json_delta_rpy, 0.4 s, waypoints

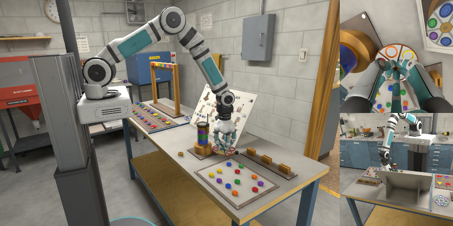R 592 -85 35, -1 -1 -100, 47 -88 1, 11, tips 0 -14 147, 13 -4 147, 8 11 147, -8 11 147, -13 -4 147. Base. Camera 121 -896 535, 23 92 -32, 96 -26 -6

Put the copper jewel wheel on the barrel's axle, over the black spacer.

{"arm": {"position": {"x": 0.4, "y": -0.5, "z": 3.1}, "rotation": {"roll": 0.2, "pitch": -0.2, "yaw": 0.0}, "grip": 0.00, "thumb": {"thumb_x": 0.0, "thumb_y": 5.7, "thumb_z": -2.9}, "index": {"index_x": -7.5, "index_y": 2.9, "index_z": -4.1}, "middle": {"middle_x": -4.0, "middle_y": -7.0, "middle_z": -3.0}, "ring": {"ring_x": 4.5, "ring_y": -6.3, "ring_z": -4.0}, "little": {"little_x": 6.2, "little_y": 2.1, "little_z": -3.1}}}
